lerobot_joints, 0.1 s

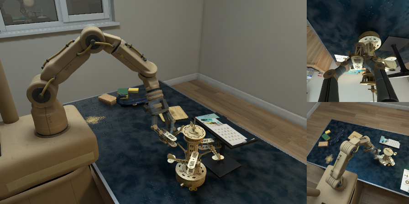R joints 17 42 92 -58 53 -9, 392 -219 919, 0 -52 -85, 99 14 -9, 12, tips 0 -16 122, 10 4 122, -10 17 123. Torso joints 447. Camera -6 -786 1399, 47 76 -46, 85 -53 -1
{"j1.pos": 17.0, "j2.pos": 42.0, "j3.pos": 91.7, "j4.pos": -58.0, "j5.pos": 53.4, "j6.pos": -9.3, "grip.pos": 12, "thumb_x.pos": 0.0, "thumb_y.pos": -16.5, "thumb_z.pos": 121.9, "index_x.pos": 9.7, "index_y.pos": 4.2, "index_z.pos": 122.4, "middle_x.pos": -9.7, "middle_y.pos": 16.6, "middle_z.pos": 123.4, "t1.pos": 447.0}

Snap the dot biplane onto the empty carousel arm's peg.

{"j1.pos": 16.5, "j2.pos": 42.5, "j3.pos": 91.3, "j4.pos": -59.0, "j5.pos": 54.5, "j6.pos": -8.4, "grip.pos": 0, "thumb_x.pos": 0.0, "thumb_y.pos": -11.7, "thumb_z.pos": 120.4, "index_x.pos": 9.7, "index_y.pos": 2.3, "index_z.pos": 122.2, "middle_x.pos": -9.7, "middle_y.pos": 8.7, "middle_z.pos": 120.6, "t1.pos": 447.0}
